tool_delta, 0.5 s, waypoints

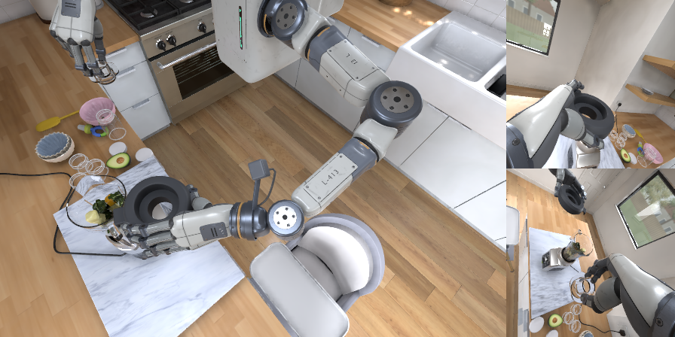R -349 382 500, -14 99 -1, -3 -2 -100, 28, tips 14 24 124, 25 68 125, 6 67 125, -10 43 56, -22 42 51. L -151 437 189, -69 41 60, 71 22 67, 96, tips 11 0 125, 21 -129 107, 2 -129 114, -17 -121 112, -31 -125 83. Camera 1825, 1 86 51, 100 -1 0

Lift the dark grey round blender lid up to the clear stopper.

R505495489500500493485t503531489i497481494m500486495r500500500l501499501 L538527569464509516500t498481502i500500501m502510504r502517506l500500500
